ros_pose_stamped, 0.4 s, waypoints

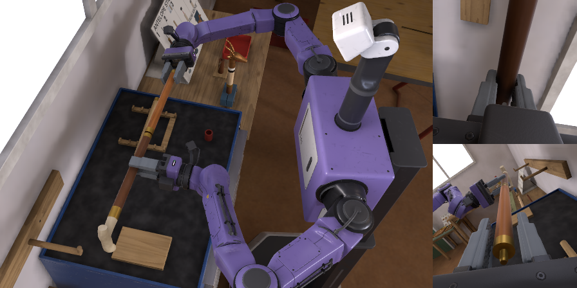R 523 -253 236, 21 98 -1, 92 -20 -34, 33. L 593 72 232, 98 -20 -1, 1 0 100, 23. Base. Camera 428 750 1237, -4 -60 -80, -100 -1 6
right_pose: {position: {x: 0.5231, y: -0.2533, z: 0.2356}, orientation: {x: -0.621, y: -0.342, z: -0.464, w: 0.531}}
right_gripper: {position: 0.0331}
left_pose: {position: {x: 0.5931, y: 0.0722, z: 0.2321}, orientation: {x: 0.552, y: 0.450, z: 0.443, w: 0.544}}
left_gripper: {position: 0.0230}
base: {forward: 0.0000, left: 0.0000, turn_left: 0.000}

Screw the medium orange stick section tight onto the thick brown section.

right_pose: {position: {x: 0.5224, y: -0.2532, z: 0.2358}, orientation: {x: -0.389, y: -0.591, z: -0.658, w: 0.257}}
right_gripper: {position: 0.0141}
left_pose: {position: {x: 0.5926, y: 0.0722, z: 0.2321}, orientation: {x: 0.552, y: 0.448, z: 0.447, w: 0.543}}
left_gripper: {position: 0.0000}
base: {forward: 0.0003, left: 0.0000, turn_left: 0.001}
